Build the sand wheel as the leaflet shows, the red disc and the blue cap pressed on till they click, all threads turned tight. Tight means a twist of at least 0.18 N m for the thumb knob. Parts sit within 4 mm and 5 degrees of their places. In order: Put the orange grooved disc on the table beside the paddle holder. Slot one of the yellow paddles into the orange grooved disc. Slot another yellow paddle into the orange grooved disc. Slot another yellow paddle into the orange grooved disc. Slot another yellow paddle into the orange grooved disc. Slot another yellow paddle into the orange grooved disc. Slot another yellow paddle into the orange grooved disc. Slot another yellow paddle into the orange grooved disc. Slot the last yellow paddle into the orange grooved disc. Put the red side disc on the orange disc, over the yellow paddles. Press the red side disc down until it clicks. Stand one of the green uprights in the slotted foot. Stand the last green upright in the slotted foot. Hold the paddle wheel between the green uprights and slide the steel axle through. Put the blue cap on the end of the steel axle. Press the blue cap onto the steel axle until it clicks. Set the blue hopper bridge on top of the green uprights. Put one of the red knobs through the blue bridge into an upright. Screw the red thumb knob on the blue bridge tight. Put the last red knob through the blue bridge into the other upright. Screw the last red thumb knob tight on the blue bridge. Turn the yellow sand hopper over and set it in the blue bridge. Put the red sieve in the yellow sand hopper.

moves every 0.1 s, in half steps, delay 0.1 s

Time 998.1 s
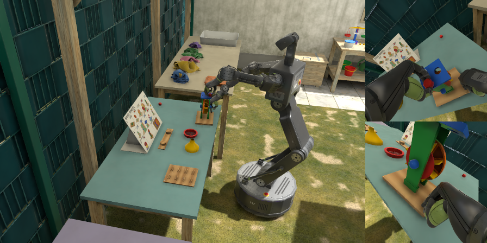C531 R570806812495595468403488479000t521544580i517547624m506544575r490540566l478538560e656726856 L562756793499600500598501482019t516472624i524437626m506438625r490460557l479460552e581684718

L498500499502586499500r499499499l500499499
L498502499499576498500
L496502501499564498500e509520456
L496502501499558498500t500484495r500498499
L496502499499554498500
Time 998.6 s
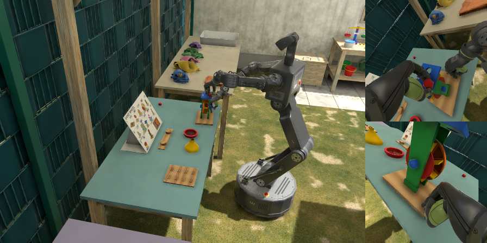C531 R570806812495595469403488479000t521544580i517546624m506544575r490540566l478538560e656726856 L563757793499600500562501421019t516472624i524437626m506438625r490459556l478458551e584687701

L496502499500552500500
L496502501500552500500
L496502501500552500500
L496500501500554500500
L496500501499556498500
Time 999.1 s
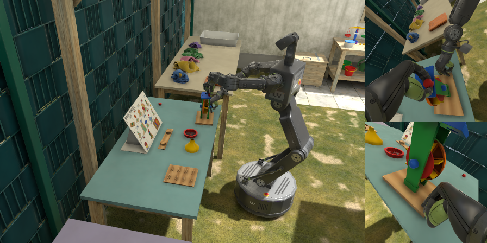C531 R570806812495595469403488479000t521544580i517546624m506544575r490540566l478538560e656726856 L562757793499600500517500401019t515472624i524437625m506438625r490457556l478458551e584691698

L499502502499560498500
L499502502500562500500
L498500501500564500500
L498500501500568500500e486510547
L497500503500572500500
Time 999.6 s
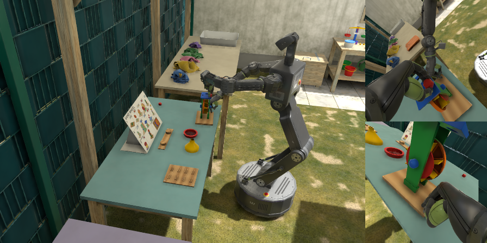C531 R570806812495595469403488479000t521544580i517546624m506544575r490540566l478538560e656726856 L562757792500600500461500408019t515472624i524437625m506438625r490457556l478458551e581698704

L497500503501570502500t501487496i499509497m500505498
L499500502500556500500t500495499i500503499m500502499
L498500501498538501500t500501500i500499500m500499500
L498500501498520501500t500503500i500497500m500497500
Lt500504500i499495500m500495500
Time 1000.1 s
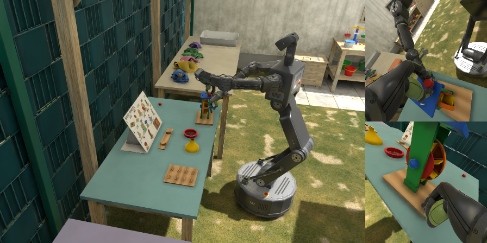C531 R570806812495595469403488479000t521544580i517546624m506544575r490540566l478538560e656726856 L562757793500600500421500438022t516474624i524436626m506437625r490457556l478458551e579700717

L498500501500488500500t500507500i499491500m500490500r500501502l500501501
L498500499500470500500t500504500i500493500m500493500r500502506l501502505e504490470
L498500499500448500500t500502500i500497500r500501504l500501504
L498500501500428500500r500502507l501501506
L499502498500418500500r500501505
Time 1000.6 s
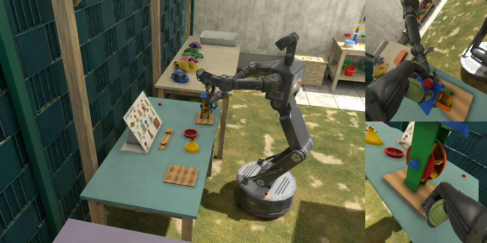C531 R570806812495595468403488479000t521544580i517546624m506544575r490540566l478538560e656726856 L562757793499600500442500419036t515479624i524428626m507428625r490459560l478460555e579699712

L500500500500418500500r500501505l501501504e519474441
L501500502500422500500r500500502l500500502
L499500502500428500500r500500501l500500501
L499500502500432500500
L498500501500434500500
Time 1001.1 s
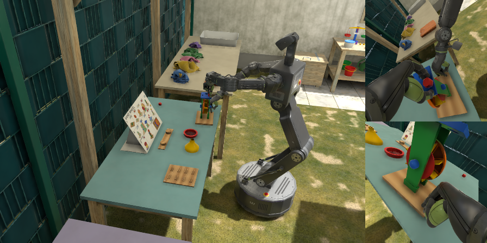C531 R570806812495595469403488479000t521544580i517546624m506544575r490540566l478538560e656726856 L562757792499600500510500401036t515479624i523428626m507428625r490460566l479461559e584693699

L498500501500436500500e503490497
L499502502500434500500
L497500503500430500500
Ri494529504 L495498503500426500500
L497500503500418500500
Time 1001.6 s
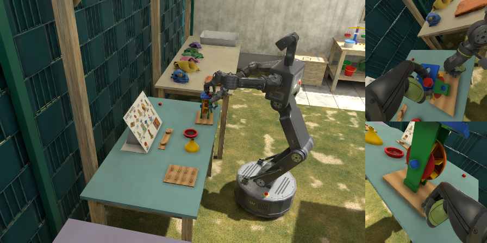C531 R570806812495595469403488479000t521544580i517546624m506544575r490540566l478538560e656726856 L562757792499600500567500425036t515479624i523428626m507428625r490460566l479461559e584689699

L497502505500410500500e483488567
L497502505500404500500
L497500503500398500500e486488595
L499502502500396500500
L499502502498396501500e498490600
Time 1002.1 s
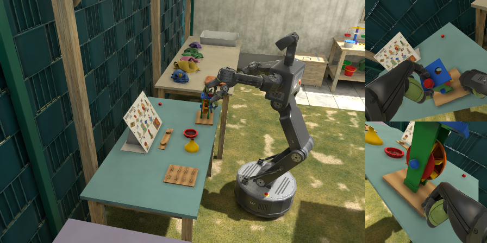C531 R570806812495595469403488479000t521544580i517546624m506544575r490540566l478538560e656726856 L562756793499600501600501504036t515479624i523428626m507428625r490460566l479461559e580687718

L499502502498398499500
L498500501499402498500e505508579
L500502500499418498500
L498500501500442500500e505506542
L498502501500464500500
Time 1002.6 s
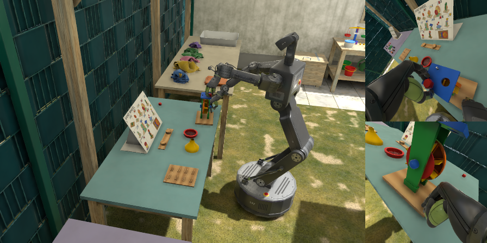C531 R570806812495595468403488479000t521544580i517546624m506544575r490540566l478538560e656726856 L563757793499600500563500578036t515479624i523428626m507428625r490460566l479461559e580688739

hold
hold
L498500499499500498500
hold
hold
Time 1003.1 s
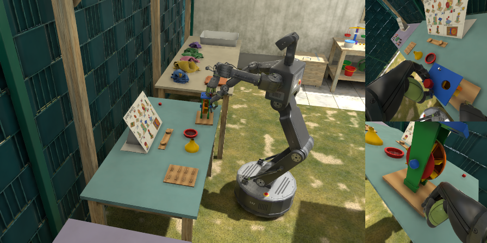C531 R570806812495595468403488479000t521544580i517546624m506544575r490540566l478538560e656726856 L562757793499600500554500584036t515479624i523428626m507428625r490460566l479461559e581688743

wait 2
Lt500495500i500505500m500504500
hold
Li500506500m500504500
Lt500496500i500506500m500504500
Lt500496500i500506500m500504500
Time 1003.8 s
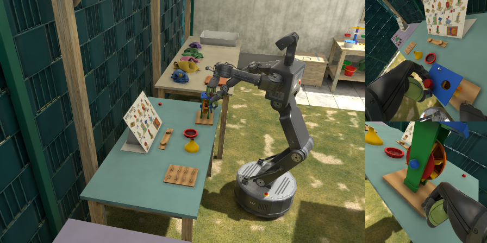C531 R570806812495595468403488479000t521544580i517546624m506544575r490540566l478538560e656726856 L562757793499600500554500584027t515475624i523433626m506432625r490460566l479461559e581688743

Li500506500m500504500
Lt500501500i500501499m500504500
Li500500499m500505500
Lt500494499i500505499m500501500
Lt501485496i499508498m500502498r500500498l500500498
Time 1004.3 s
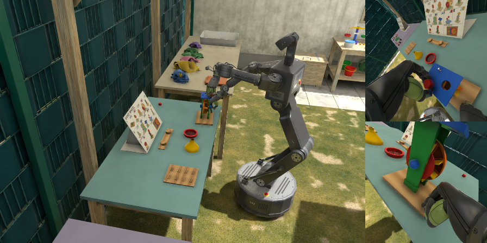C531 R570806812495595468403488479000t521544580i517546624m506544575r490540566l478538560e656726856 L562757793499600500554500584023t515475625i524436625m507437625r490460566l479461559e581688743

Lt501484496i499508498m499503498r500500497l501500497
hold
L498500501500508500500t501487497i498508498m500505498r500500497l501499497e501490498
L498500501500522500500r500500497
L498500499500542500500i499509498m500505498l500500498
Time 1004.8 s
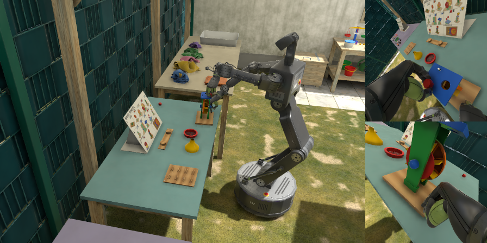C531 R570806812495595468403488479000t521544580i517546624m506544575r490540566l478538560e656726856 L562757793499600500556500583020t515472624i524438626m506436625r490460563l479460556e581688742

L498500499500564500500r500500497l500500498
L498500499500582500500t501486496l500500498e497484441
L498500499499590498500i498509497r500499497l500499498
L498500499499594498500t501485496i498510497m500506498l500499498e500490415
L498500499502598499500t501484496
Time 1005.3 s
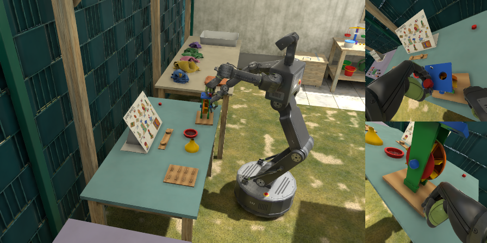C531 R570806812495595468403488479000t521544580i517547624m506544575r490540566l478538560e656726856 L562757793499600500594501535019t515472624i525438626m506437625r490460558l479460553e580685730

L498500499502598499500t501482495i498511496m500507497r499499499l500499499e508506407
L498502499499596498500
L496502499500590500500r500499499
L496500499502580499500m500506498r500498499e516508436
L498500499499568498500
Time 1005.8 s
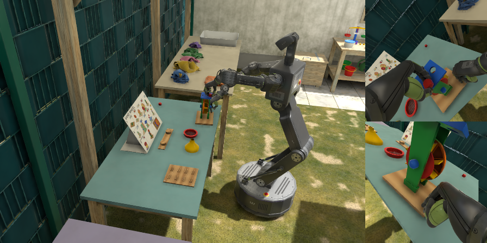C531 R570806812495595469403488479000t521544580i517546624m506544575r490540566l478538560e656726856 L562757793499600500585501448019t515472624i524439626m506437624r490459557l478458551e582686707

L496502501499560498500e508516467
L494502502499556498500
L496500499500552500500
L498502499500552500500
L498502501499552498500
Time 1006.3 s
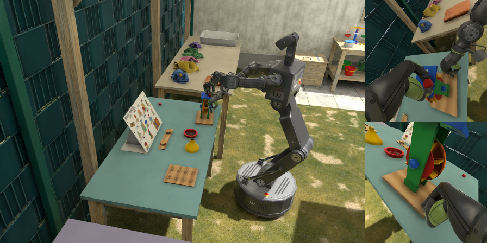C531 R570806812495595469403488479000t521544580i517546624m506544575r490540566l478538560e656726856 L562757793499600500544500410019t515472624i524438626m507437625r490457556l478458551e585689698

L496500501500554500500
L496500501500556500500
L496500501500558500500
L499500502500560500500
L499500502500562500500
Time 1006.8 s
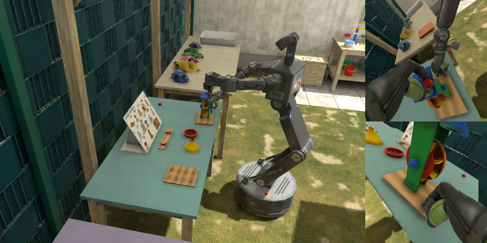C531 R570806812495595469403488479000t521544580i517546624m506544575r490540566l478538560e656726856 L562757792499600500494500400019t515472624i524438626m507437625r490457556l478458551e583694700

Ri494530504 L499500502500568500500
L498500501500570500500e485514552
L498500501500570500500
L497500503500562500500t501491498i499506498m500503499
L497500503500546500500t501500500i500501500m500501500e492502548
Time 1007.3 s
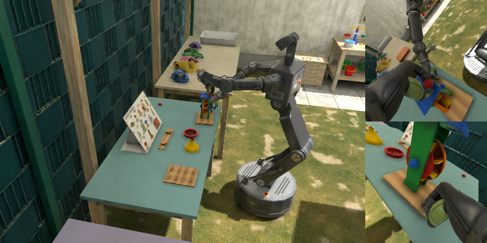C531 R570806812495595469403488479000t521544580i517546624m506544575r490540566l478538560e656726856 L562757792499600501437500422019t515472624i524438626m507437625r490457556l478458551e579699712

L498500501498528501500t500502500i500498500m500498500
Lt499504500i500496500m500496500
L500500500500494500500t499507500i500489500m500491500r500501502l500501501
L498500501500478500500i499490499m500492500r500500504l500500503
L498502499500458500500t500502500i499494500m500496501r500501504l500501503
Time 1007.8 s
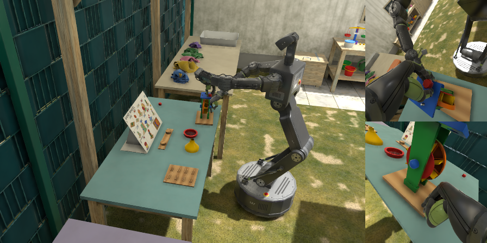C531 R570806812495595468403488479000t521544580i517547624m506544575r490540566l478538560e656726856 L562757793499600500422500437029t515477625i525433626m507432625r490457556l478458551e578700718

Ri495530504 L498502499500436500500i499499500r500502507l501503504e513488439
L498500499500422500500r500502505l501502505
L498500501500416500500r500501504
L500500500500418500500r500500502e517474454
L501498502502426499500r500500502l500500502
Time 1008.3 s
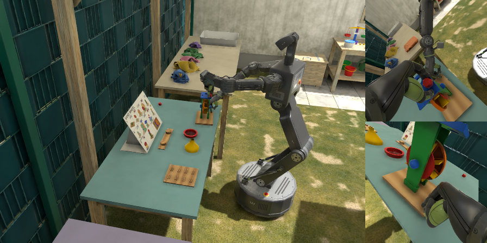C531 R570806812495595469403488479000t521544580i517547624m506544575r490540566l478538560e656726856 L562757792499600500471499404036t515479625i524427626m507428626r490460564l479461558e582697703

L499500502502430499500
L499502502499434498500
L499502502499436498500e503486497
L499500502500434500500
L496500501500432500500
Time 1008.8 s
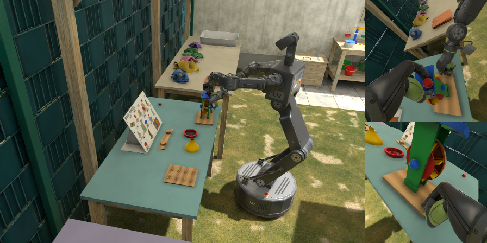C531 R570806812495595469403488479000t521544580i517547624m506544575r490540566l478538560e656726856 L562757793499600500535500406036t515479625i524428626m507428626r490460566l478461560e584690698

L497500503500428500500
L497500503500422500500
L497500503500414500500
L497500503500406500500e483486577
L497500505500400500500
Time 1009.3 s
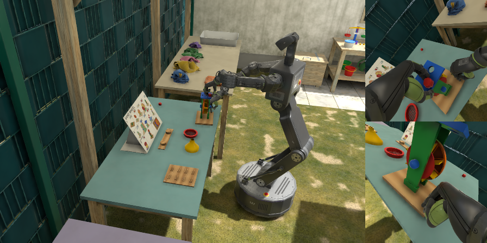C531 R570806812495595469403488479000t521544580i517547624m506544575r490540566l478538560e656726856 L562757793499600500587501451036t515479625i524428626m507428626r490460566l478461560e582689706

L497502503498396501500
L499502502498396499500e494494603
L499502502499396498500e501490597
L499500502500400500500
L498502501498410501500e506508569
